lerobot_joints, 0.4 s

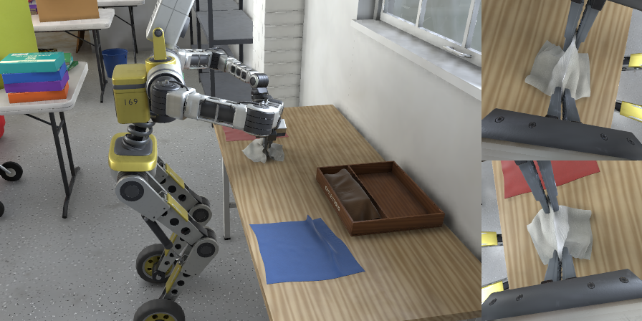R joints 84 32 -101 102 -89 52 -23, 419 -11 65, 0 44 -90, 100 0 0, 4. L joints 74 43 -88 106 88 -66 -29, 418 84 71, 0 -38 -93, -100 0 0, 5. Torso joints 320. Base. Camera 54 -1626 866, 14 87 -47, 99 -16 0
{"right_j1.pos": 83.6, "right_j2.pos": 31.6, "right_j3.pos": -101.3, "right_j4.pos": 101.7, "right_j5.pos": -88.5, "right_j6.pos": 52.4, "right_j7.pos": -22.7, "right_grip.pos": 4, "left_j1.pos": 74.4, "left_j2.pos": 43.0, "left_j3.pos": -87.6, "left_j4.pos": 106.2, "left_j5.pos": 87.6, "left_j6.pos": -65.6, "left_j7.pos": -29.3, "left_grip.pos": 5, "t1.pos": 320.3, "forward.pos": 0.0, "left.pos": 0.0, "turn_left.pos": 0.0}

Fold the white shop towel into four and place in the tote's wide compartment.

{"right_j1.pos": 87.7, "right_j2.pos": 33.4, "right_j3.pos": -97.7, "right_j4.pos": 104.1, "right_j5.pos": -83.8, "right_j6.pos": 56.9, "right_j7.pos": -22.5, "right_grip.pos": 0, "left_j1.pos": 79.3, "left_j2.pos": 42.1, "left_j3.pos": -85.1, "left_j4.pos": 107.6, "left_j5.pos": 90.5, "left_j6.pos": -72.2, "left_j7.pos": -26.2, "left_grip.pos": 6, "t1.pos": 320.4, "forward.pos": 0.0, "left.pos": 0.0, "turn_left.pos": 0.0}
